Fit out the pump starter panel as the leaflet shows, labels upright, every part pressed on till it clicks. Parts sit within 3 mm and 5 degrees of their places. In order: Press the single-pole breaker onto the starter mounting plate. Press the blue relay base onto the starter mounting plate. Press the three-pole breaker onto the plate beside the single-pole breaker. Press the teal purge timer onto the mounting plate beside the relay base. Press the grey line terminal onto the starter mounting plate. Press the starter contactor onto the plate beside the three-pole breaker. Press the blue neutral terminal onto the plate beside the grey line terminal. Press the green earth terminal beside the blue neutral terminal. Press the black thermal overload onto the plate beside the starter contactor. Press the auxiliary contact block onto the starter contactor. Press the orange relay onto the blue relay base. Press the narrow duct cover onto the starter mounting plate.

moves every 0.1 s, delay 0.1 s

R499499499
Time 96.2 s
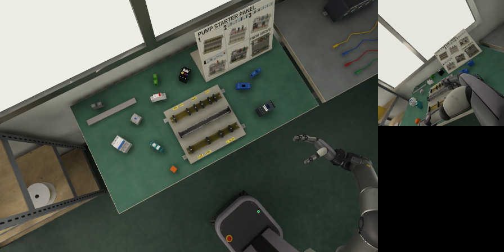C581 R605716259402509481485530594081t513490603i518589604m503590605r489590602e620654204

R499502499
R499509499e500510501
R500519499e501519501
R500525499e500526500
R500525499e500528499
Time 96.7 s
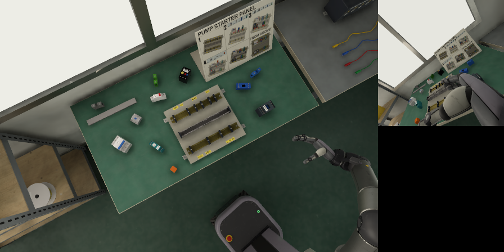C581 R605718259402509481485531594081t513490603i518589604m503590605r489590602e620656204

R499520499e500522499
hold
hold
hold
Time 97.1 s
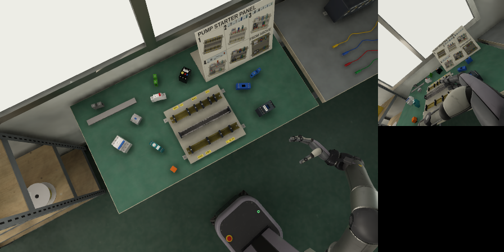C581 R605725260402509481485531594081t513490603i518589604m503590605r489590602e620663204

hold
hold
Rr500496501
Ri501500500m501500500r500476499
Ri502500500r501450481
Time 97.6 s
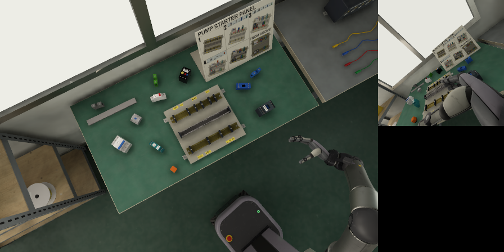C581 R605726259402509481485531594081t513490603i518589604m503590605r489587603e620664204

Rm502500500r502451459
Rr503473456
Rr501494473
Rr500499493
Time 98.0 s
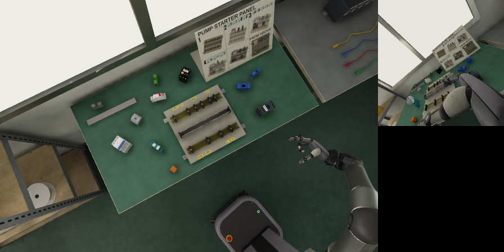C581 R605726259402509481485531594081t513490603i520589604m505590605r492533560e620664204

Rr500500498
B502500501
B508499505
B518499512
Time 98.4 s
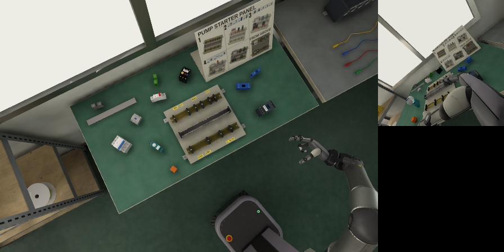C581 R604725260402509481484530594081t513489603i520589604m505590605r492534556e620664204

B529498519
B540497526
B548497532
B556497536
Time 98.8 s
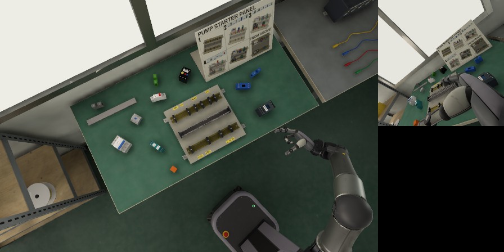C581 R588725270404509475479530593081t513489603i520589604m505590605r492534556e609664214

B561497540
B566497543
B568497544
B568497544
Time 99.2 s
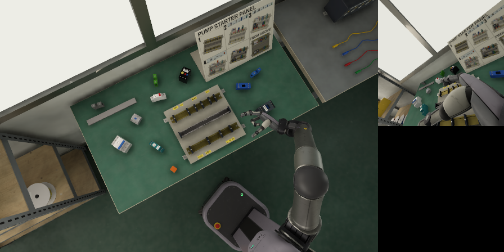C581 R553725287407509463467530590081t513489603i520589604m505590605r492534556e582664233

B566497544
B563497542
B558497538
B552497534
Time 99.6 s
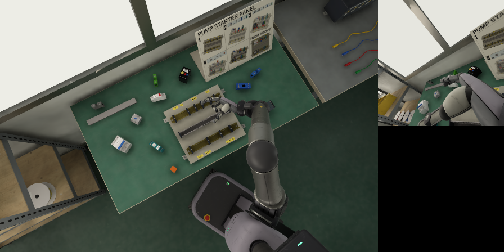C581 R515726301413509452456531585081t513489603i520589604m505590605r492534556e550664251

B544497529
B534498522
B523499515
B512499509
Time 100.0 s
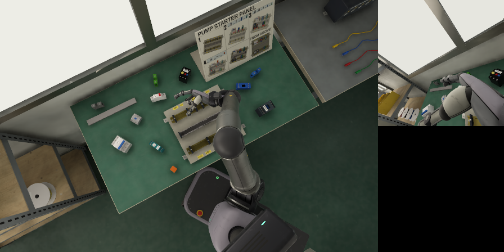C581 R490726307417509445450531581081t513489603i520589604m505590605r492534556e528664261

hold
hold
hold
hold
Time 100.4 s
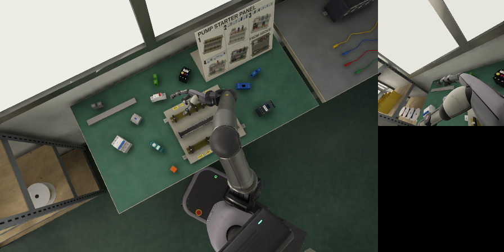C581 R488725307418509444449530580081t513489603i520589604m505590605r492534556e524664262

hold
R493505505501501496500t500508501i500489501m500492500
R488511510501503492500t500512501i500485501m500488500
R480518518503505487500t500513501i500487500m500488500
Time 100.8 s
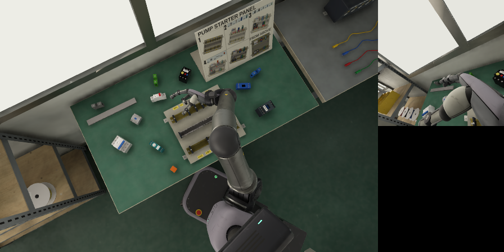C581 R487726308417511445450531581077t513494604i520582606m505585605r492534556e524664262

R473524523505506484500t500512500i500489500m500488500
R470529526508506482500t500512500i500489500m500488500
R469531527510506481500t500511500i500495500m500489500
R469533526513506481500t500505500i500496500m500495500
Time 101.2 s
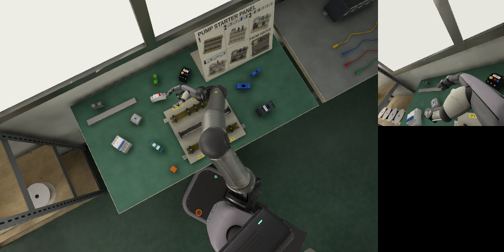C581 R479735315418528450460534585046t513510605i520566605m505569605r492534556e516668261

R470534526515505482500t500503500m500497500
R470535524517504484500t500507499i500495499m500496499r500500499
R472537523519503486500t500501500i500499500m500499500
R473540522520502488500
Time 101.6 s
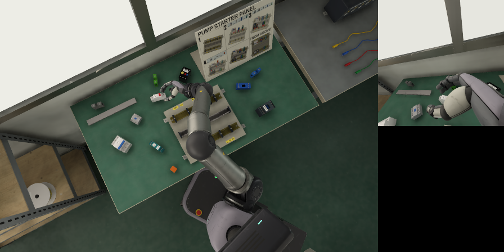C581 R470747324423551461471527592034t513516604i520563605m505563605r492534555e507675260

R475543521521502489500
R477544518519501491500t500499500e476539502
R481543515517501493500
R486539511513500496500
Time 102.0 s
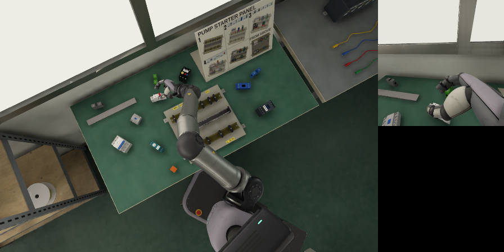C581 R462761332430566474474510596037t513515605i520564605m505564605r492534555e499685261

R491534507510500497500
R495527504
R498519501
R499512500
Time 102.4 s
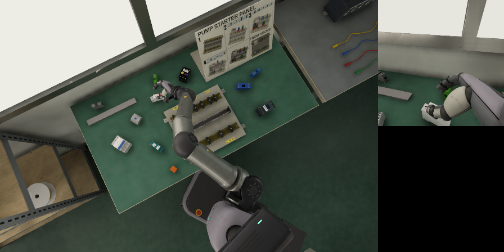C581 R459772335432571481474501597037t513515604i520564605m505564605r492534555e495695262

R500507499
hold
hold
hold
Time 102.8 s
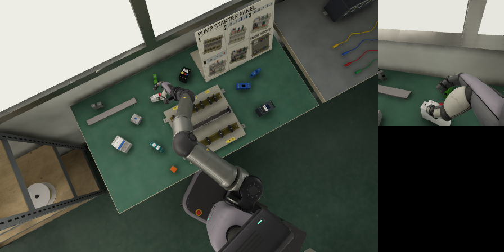C581 R459774335432571481474501597037t513515604i520564605m505564605r492534555e495698263

hold
R500499499501500500500
R501499499
R502500498
R503502498
R502508498
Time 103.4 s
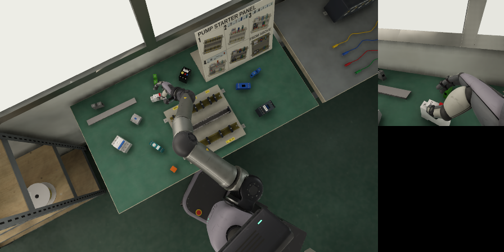C581 R459775335432571482474500597037t513515604i520564605m505564605r492534555e495698263

R501513498
R501518499
R500520499
R500519499e498517503
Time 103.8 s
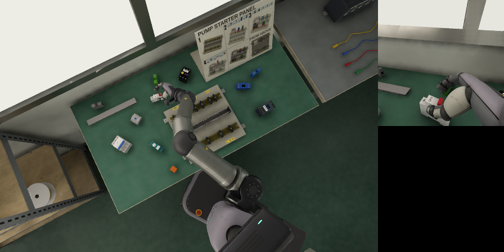C581 R459779335432571482474500597037t513515604i520564605m505564605r492534555e495700264

R500516499
R501511498
hold
hold
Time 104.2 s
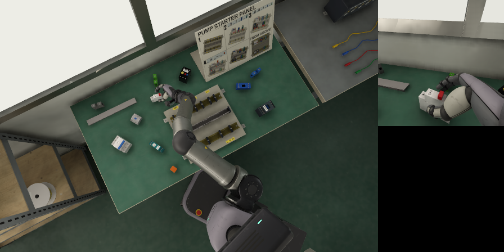C581 R459784335432571482474500597037t513515604i520564605m505564605r492534555e494705265

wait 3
R500498499
R500497498
hold
hold
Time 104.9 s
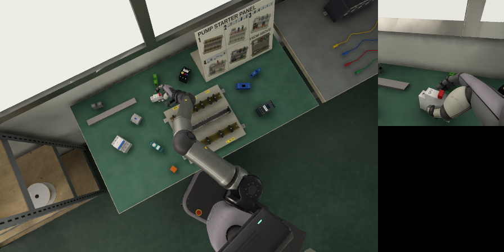C581 R459784334432571482474500597037t513515604i520564605m505564605r492534555e494705265

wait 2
Rt500505500i500495500m500495500
hold
Rt500505500i500495500m500495500
Rt500504500i500495500m500495500
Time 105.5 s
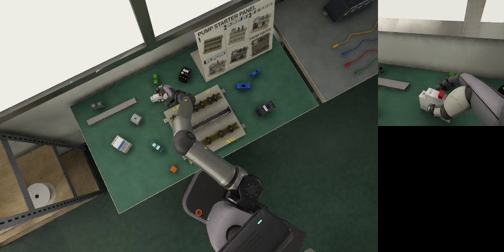C581 R459784334432571482474500597030t513518605i520560605m505561605r492534555e494705265

Rt500504500i500495500m500495500
Rt500504500i500494500m500495500
Rt500505500i500494500m500495500
Rt500504500i500494500m500495500
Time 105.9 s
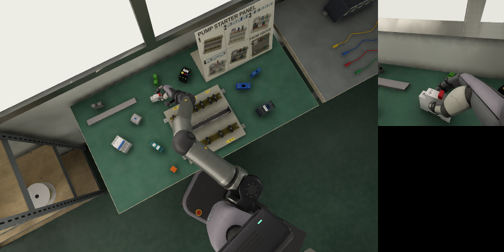C581 R459784334432571482474500597020t513522605i520554606m505555605r492534555e494705265

Ri500498500m500494500
Rt500505499i500497499m500498499
Rt501513496i499494497m500496497r500500499
Rt502521492i498490496m499492495r500500497
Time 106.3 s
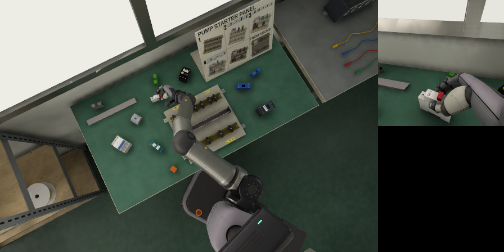C581 R459784334432571482474500597015t513523605i520551606m506551606r492534555e494705265

R501499499t502522491i498489496m499491495e505496506
R501499499t502521492m499490496r500500498e516485516
Rr500500498e526477524
Rt502520493i498488496r500500498e535475530
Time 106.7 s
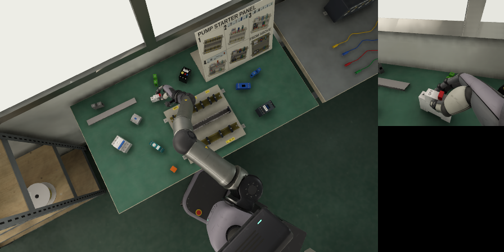C581 R459784334432571482474500597012t513526604i520551605m505551605r492534552e495704267

Rr500500498e540478532
Re544482532
R500499498500500500500r500501498e546487531
Re549492530
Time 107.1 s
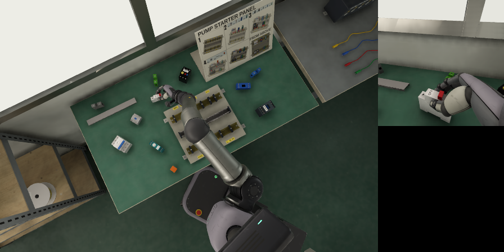C581 R460784334432571482474500597012t513526604i520551606m505551605r492534550e507696276

R501492497500501501500e542491522
R503482496500503502500r500501498e530484510
R510472490499511505500e512472493
R520467483499522508500e495463478
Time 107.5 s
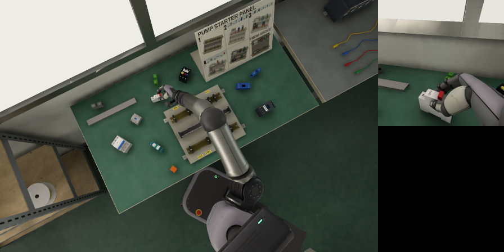C581 R460783334431571483476500597012t513526604i520550606m505551605r492535548e520693283

R531470476499532509500e481461466
R538475474500539509500
R542481473501543507500
R543485473502545504500
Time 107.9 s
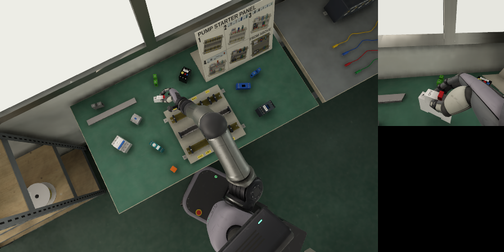C581 R467774328423564502503501600012t512526604i520550606m505551605r492535547e517681275

R543488472502546501500
R542491471501546498500
R540494471499544496500
R537496473496542495500
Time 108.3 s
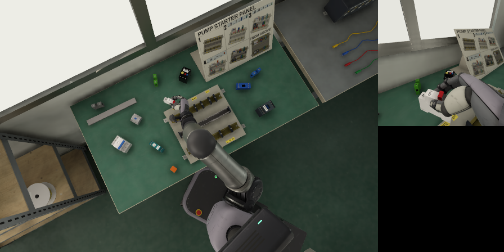C581 R480770322432561539550500587012t512526604i520550606m505551605r492536547e506675260

R533500476495538494500e484496464
R527503479493533495500
R519507483494525496500
R512508489495516497500
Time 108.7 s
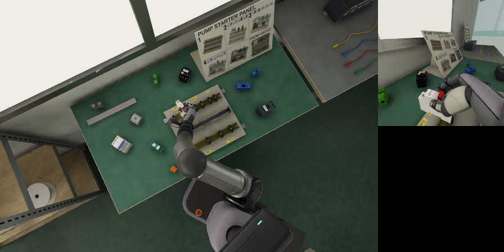C581 R492769315457567560581499558012t512526604i520550606m505551605r492536547e500674247

R506508494
R503507497
hold
R501503498500501500500
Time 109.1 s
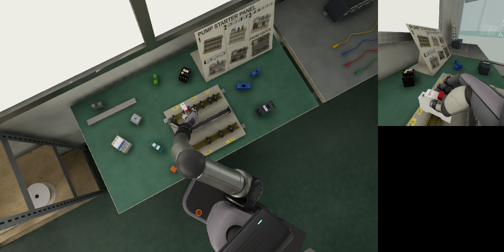C581 R495772312467571563588499547012t512526604i520550606m505551605r492536547e499675247

hold
R500500499
hold
hold
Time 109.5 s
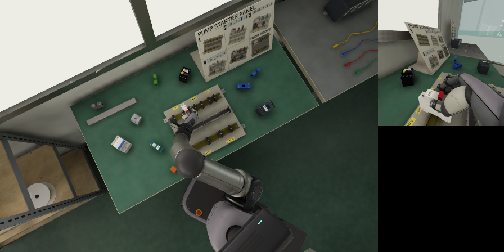C581 R495773312468571563589499546012t512526604i520550606m505551605r492536547e498675247

hold
R500500499500501501500
R500502499500501502500
R500503500501502503500
hold
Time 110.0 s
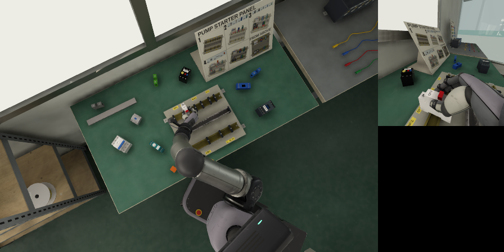C581 R495774312468571563589501545012t512526604i520550606m505551605r492536547e498676248

R500501500
R500500499
hold
hold
hold
